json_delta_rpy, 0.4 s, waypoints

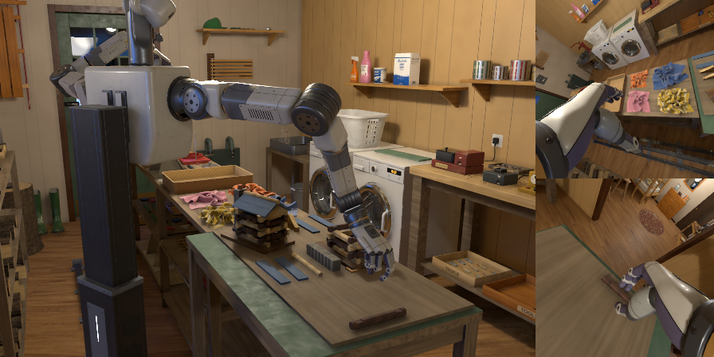R 265 -664 124, 5 1 -100, -29 -96 -2, 29, tips 15 25 124, 24 69 125, 7 69 125, -10 40 66, -21 39 60. L 480 380 611, 0 0 -100, -100 0 0, 96, tips 15 12 123, 21 -106 124, 4 -106 125, -13 -107 122, -28 -104 102. Base. Camera -917 -1132 685, 79 56 -23, 58 -82 0

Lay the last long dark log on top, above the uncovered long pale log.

{"right": {"position": {"x": -54.8, "y": -29.8, "z": -42.8}, "rotation": {"roll": -0.7, "pitch": 2.3, "yaw": -11.7}, "grip": 0.31, "thumb": {"thumb_x": 0.1, "thumb_y": -0.4, "thumb_z": -0.2}, "index": {"index_x": 0.0, "index_y": 0.0, "index_z": 0.2}, "middle": {"middle_x": 0.0, "middle_y": -0.1, "middle_z": 0.0}, "ring": {"ring_x": 0.0, "ring_y": 0.1, "ring_z": -0.2}, "little": {"little_x": 0.2, "little_y": -0.1, "little_z": 0.0}}, "left": {"position": {"x": -0.1, "y": 0.0, "z": 0.0}}}
